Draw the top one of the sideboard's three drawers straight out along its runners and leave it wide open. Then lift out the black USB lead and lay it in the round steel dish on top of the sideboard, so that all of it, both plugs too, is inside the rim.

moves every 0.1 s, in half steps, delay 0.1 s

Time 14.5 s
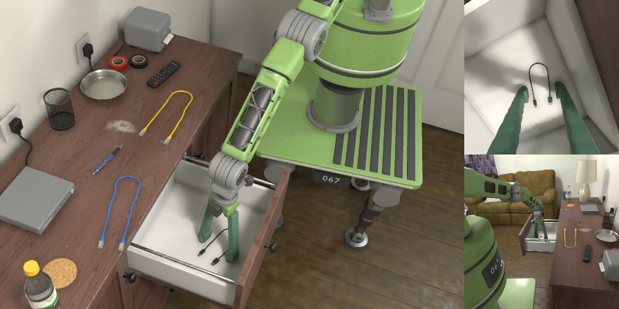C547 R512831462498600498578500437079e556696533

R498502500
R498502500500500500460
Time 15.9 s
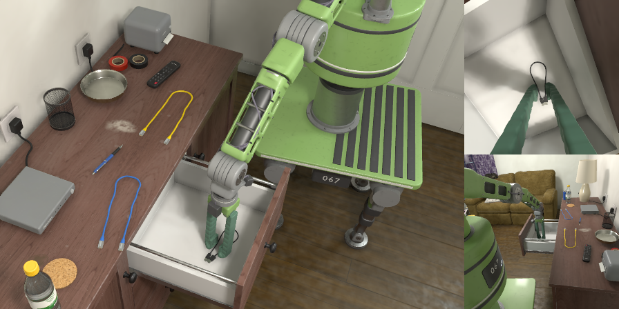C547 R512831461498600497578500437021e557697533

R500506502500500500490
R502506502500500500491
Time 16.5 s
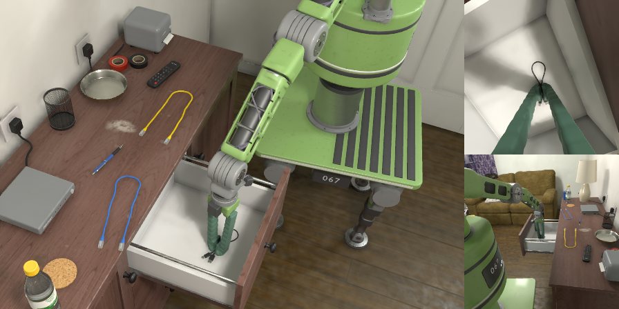C547 R511831462498600497578500437002e557697533

hold
hold
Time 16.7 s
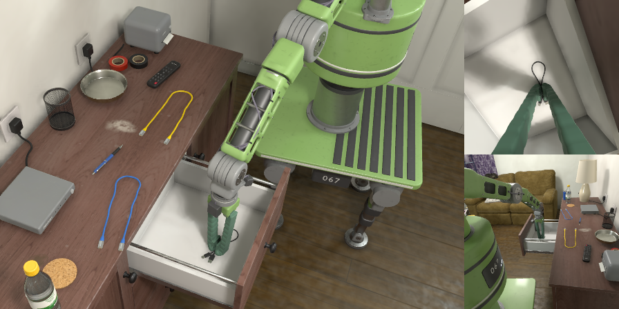C547 R511831462498600497578500437001e557697533

hold
hold
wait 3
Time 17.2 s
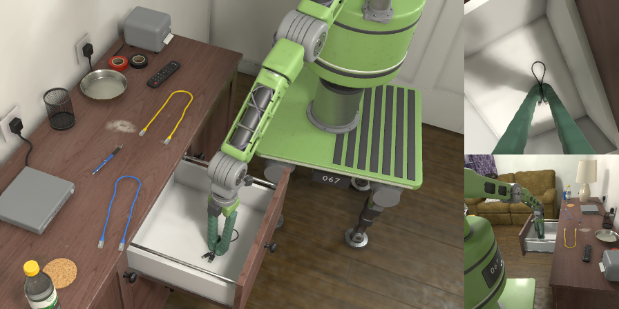C547 R511831462498600497578500437001e557697533

hold
hold
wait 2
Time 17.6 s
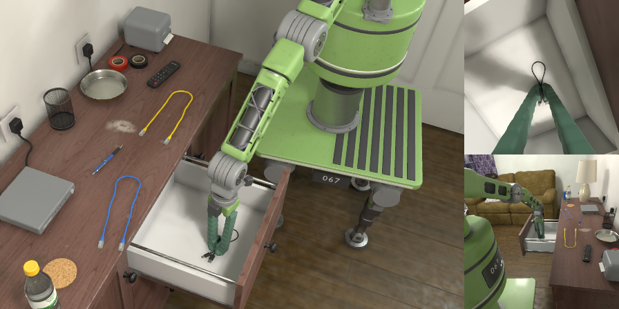C547 R511831462498600497578500437001e557697533

hold
hold
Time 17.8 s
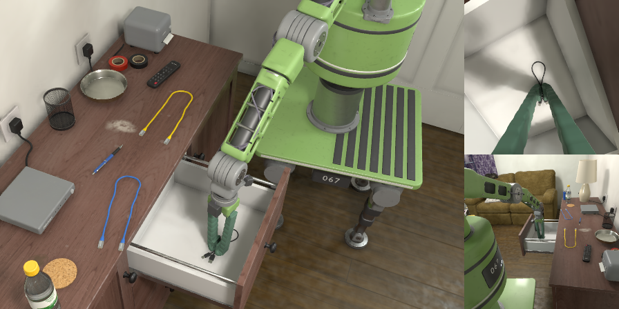C547 R511831462498600497578500437001e557697533

hold
hold
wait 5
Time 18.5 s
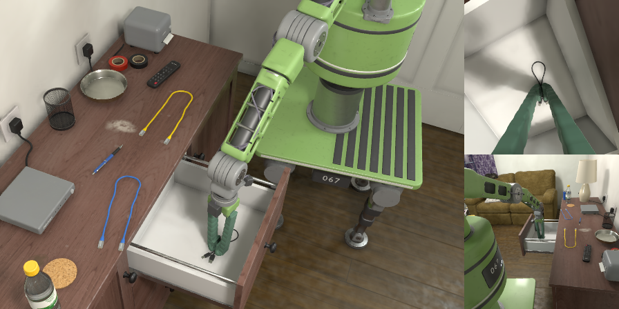C547 R511831462498600497578500437001e557697533

hold
hold
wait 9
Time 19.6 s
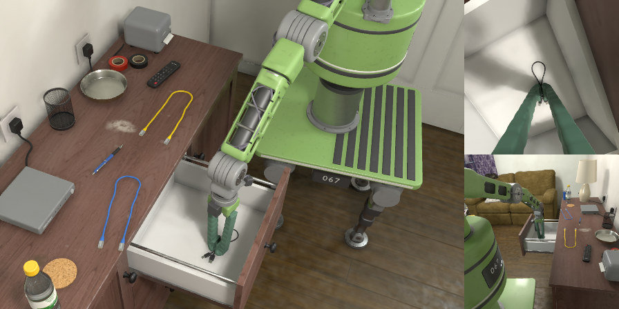C547 R511831462498600497578500437001e557697533

hold
hold
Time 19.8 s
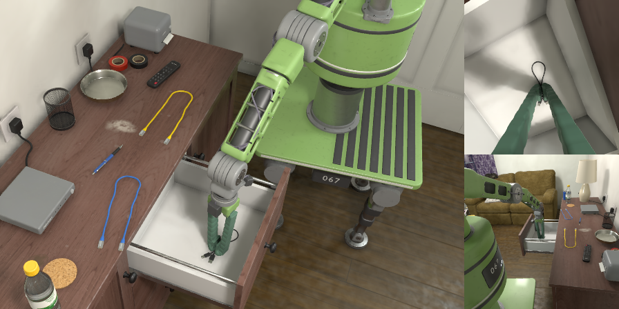C547 R511831462498600497578500437001e557697533

R500504500
R500496500
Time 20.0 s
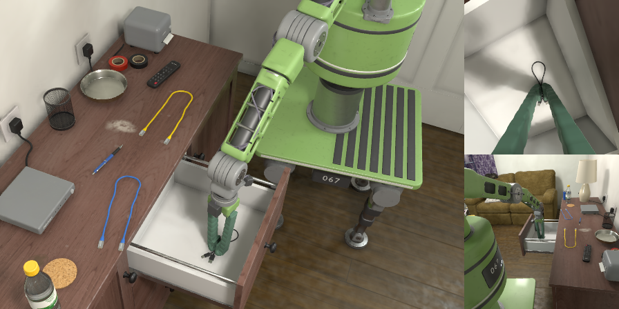C547 R511831462498600498578500437001e557697533

R500486500
R500478500500500500495
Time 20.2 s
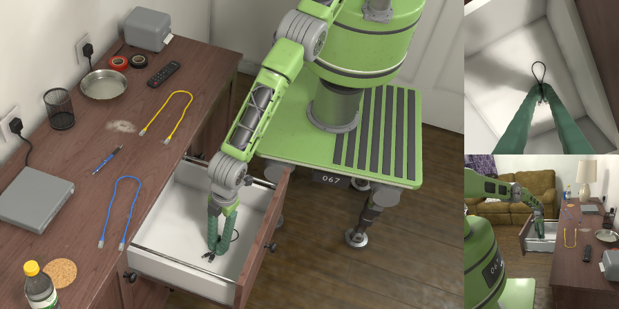C547 R511830462498600498578500437002e556694532

R500478500
R500486500
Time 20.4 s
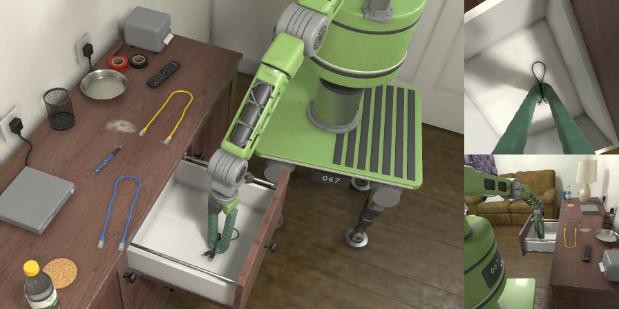C547 R511827462498600497578500437002e555689531

hold
hold
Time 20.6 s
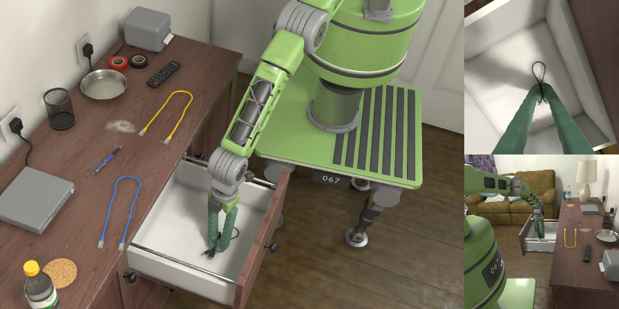C547 R512827462498600498578500437001e555688531

hold
hold
